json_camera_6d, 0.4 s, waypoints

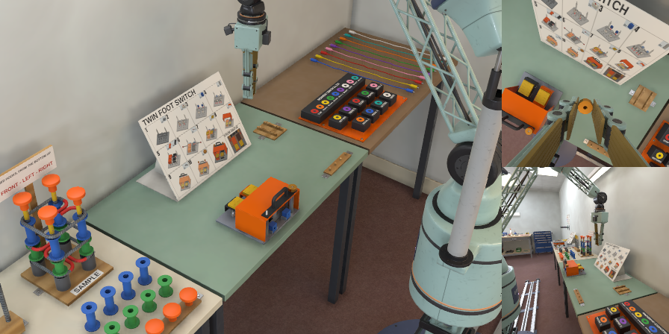R -4 -257 2242, -3 83 56, 25 -53 81, 28. Base. Camera 1443, 1 -81 -59
{"arm": {"position": [-0.004, -0.257, 2.242], "rotation": [-0.969, -0.159, 0.192, 0.247, -0.534, 0.809], "gripper": 0.028}, "base": [0.000, 0.000, 0.000]}

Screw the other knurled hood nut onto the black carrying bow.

{"arm": {"position": [0.008, -0.215, 2.171], "rotation": [-0.980, 0.095, -0.175, -0.198, -0.585, 0.786], "gripper": 0.000}, "base": [0.000, 0.000, 0.000]}
